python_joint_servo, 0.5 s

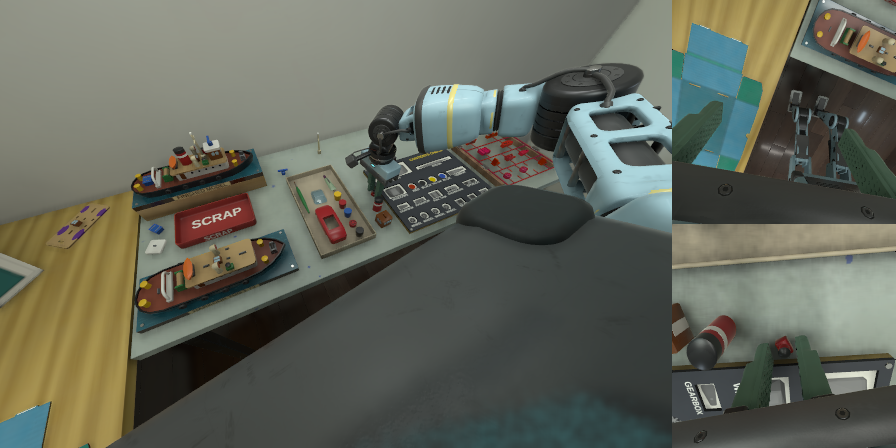R joints 116 59 -113 91 -90 68 -58, 512 -396 21, -1 0 -100, 100 1 -1, 23. L joints 12 137 35 107 137 -89 37, 399 297 402, 0 0 -100, 0 -100 0, 110. Torso joints 420. Base. Head -32 54. Camera 169 -39 517, 49 -31 -81, -54 -84 0
right.servo_j([2.027, 1.027, -1.966, 1.591, -1.569, 1.194, -1.021])
right.gripper.move(0.023)
left.servo_j([0.211, 2.385, 0.617, 1.874, 2.398, -1.549, 0.651])
left.gripper.move(0.110)
torso.move(0.420)
base.move(0.000, 0.000, 0.000)
head.move(-0.566, 0.950)

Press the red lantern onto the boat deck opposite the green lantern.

right.servo_j([2.027, 1.028, -1.966, 1.590, -1.569, 1.194, -1.021])
right.gripper.move(0.013)
